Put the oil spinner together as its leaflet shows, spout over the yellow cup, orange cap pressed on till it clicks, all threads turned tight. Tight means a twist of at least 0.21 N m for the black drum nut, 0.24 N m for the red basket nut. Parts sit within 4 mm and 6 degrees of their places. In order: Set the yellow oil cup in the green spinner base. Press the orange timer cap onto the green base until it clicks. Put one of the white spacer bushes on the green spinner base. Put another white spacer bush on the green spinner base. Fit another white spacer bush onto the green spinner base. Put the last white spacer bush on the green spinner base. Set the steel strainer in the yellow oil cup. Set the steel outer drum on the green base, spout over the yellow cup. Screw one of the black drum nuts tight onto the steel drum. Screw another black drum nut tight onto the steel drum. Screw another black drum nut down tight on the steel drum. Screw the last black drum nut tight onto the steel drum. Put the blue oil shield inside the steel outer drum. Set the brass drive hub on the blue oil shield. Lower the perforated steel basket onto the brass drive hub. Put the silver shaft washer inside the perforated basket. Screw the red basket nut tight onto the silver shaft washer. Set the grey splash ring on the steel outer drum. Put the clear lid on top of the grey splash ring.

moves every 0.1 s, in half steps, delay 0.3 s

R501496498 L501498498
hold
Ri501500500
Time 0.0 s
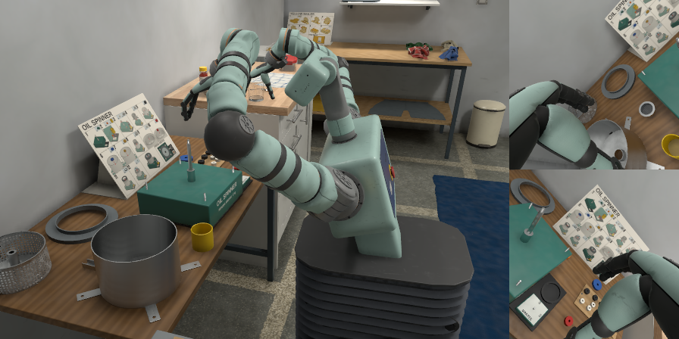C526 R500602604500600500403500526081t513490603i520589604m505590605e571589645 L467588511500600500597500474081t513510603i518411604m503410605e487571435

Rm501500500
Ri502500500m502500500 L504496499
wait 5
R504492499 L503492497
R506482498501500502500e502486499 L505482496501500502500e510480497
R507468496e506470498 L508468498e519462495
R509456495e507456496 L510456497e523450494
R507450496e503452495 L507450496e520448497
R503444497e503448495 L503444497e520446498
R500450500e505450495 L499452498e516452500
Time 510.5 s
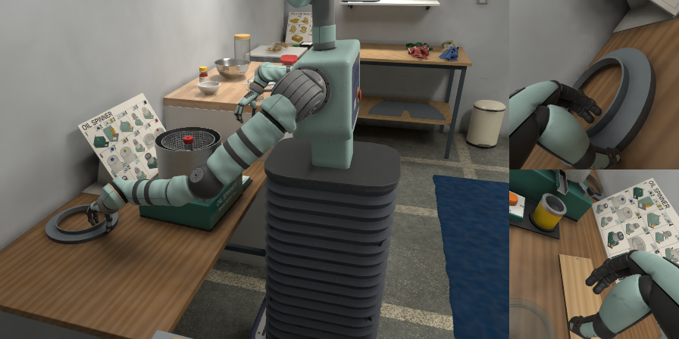C526 R488648679501600500411501454039t512513604i520565605m505565605e580606686 L378684536485598509584517448044t513489604i520432605m505432605e467623492

Lt500501500i500505500m500505500
Lt500495499i500503499m500503499
Lt501481496i499508498m500508497
L504498498t503469490i499513496m500512495
Lt504467488i498515496m500515494
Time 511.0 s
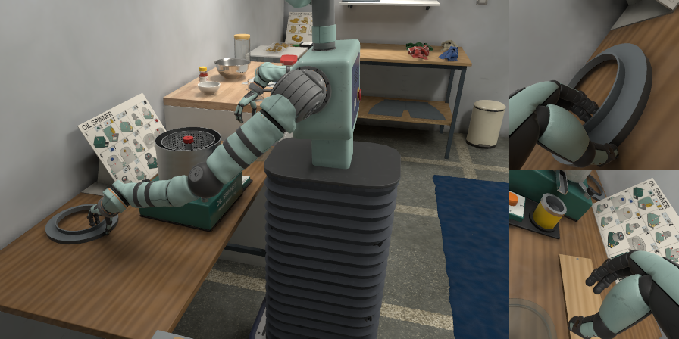C526 R488648679501600500411501454039t512513604i520565605m505565605e580606686 L377687536485598509584517448032t513484605i520440606m505439606e467624493

Lt504467487i498517495m499516493
hold
L502492499
L502470499500502500500
L502444499500504500500
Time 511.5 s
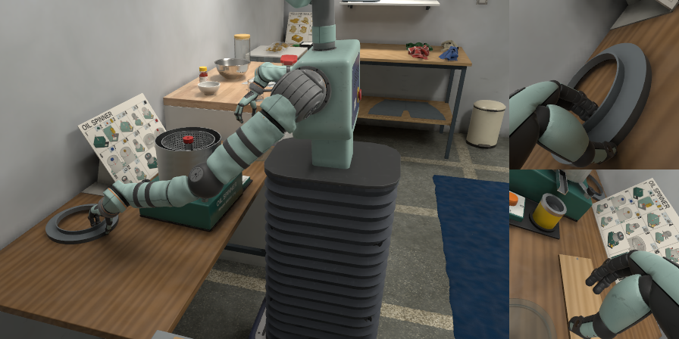C526 R488648679501600500411501454039t512513604i520565605m505565605e580606686 L378687535485598509584517448028t513481604i519441605m506441605e467624493

L504416498501514502500
L506396499501522502500
L509388500500528500500
L513386499502530499500
L519386501502530499500
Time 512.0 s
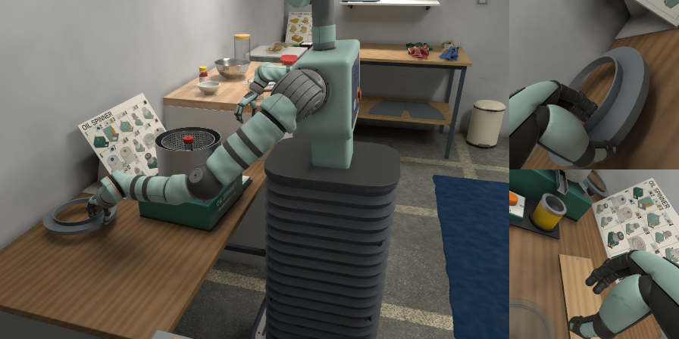C526 R488648679501600500411501454039t512513604i520565605m505565605e580606686 L378676535485598510581517444028t514481604i519441605m505441605e467622487

L524388503502530499500
L532390505502530499500
L541392507503530501500
L554400507502530499500t502468488m500516494
L567410509502530499500
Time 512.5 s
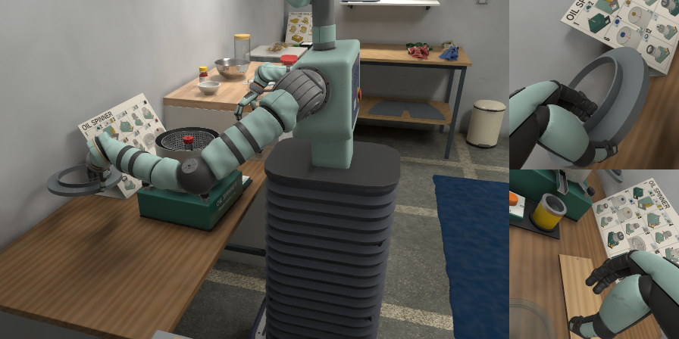C526 R488648679501600500411501454039t512513604i520565605m505565605e580606686 L382646536489599513563517424028t514481604i519440605m505441605e464611476

L579424511502530499500
L592440513502530499500
L599462518502530499500
L602482524504528498500
L603492530503528496500
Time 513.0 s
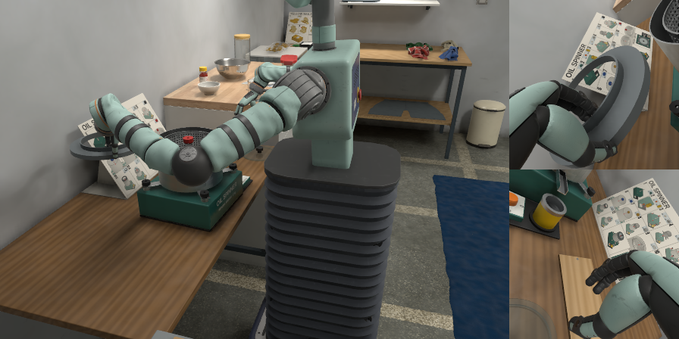C526 R488648679501600500411501454039t512513604i520565605m505565605e580606686 L398621539492599515540517410028t513481604i519441605m505440605e464601467

L605498533501530497500
L603500534502530499500
L598502533504528498500e508518502
L575508525503524496500
L547512515501518497500
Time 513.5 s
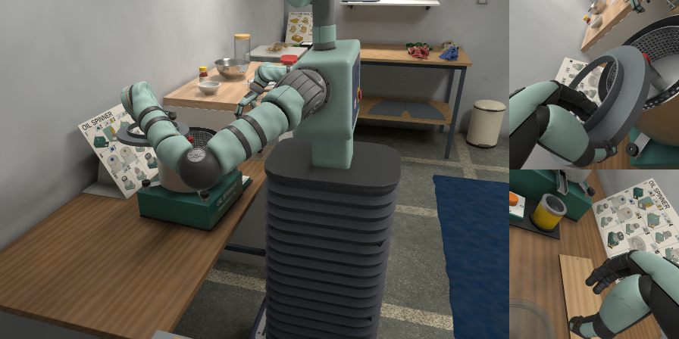C526 R488648679501600500411501454039t512513604i520565605m505565605e580606686 L426617546496599516515517403028t513481604i519441605m505440605e469600460

L522508506
L507502501
hold
hold
hold
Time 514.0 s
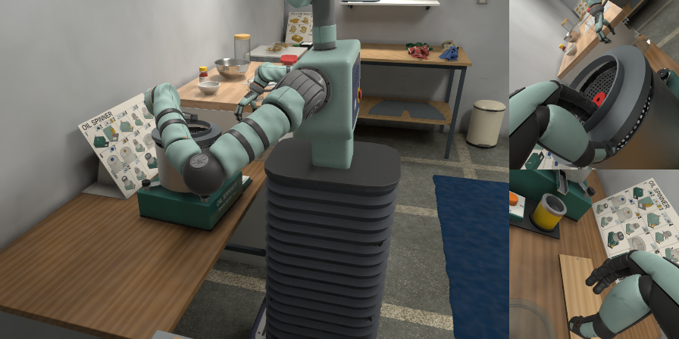C526 R488648679501600500411501454039t512513604i520565605m505565605e580606686 L442620552500599517497517401028t513481604i519441605m505440605e470603460

L504500498504500500500
L504506498508500498500
L504508498508500498500
L504508498
L502508499
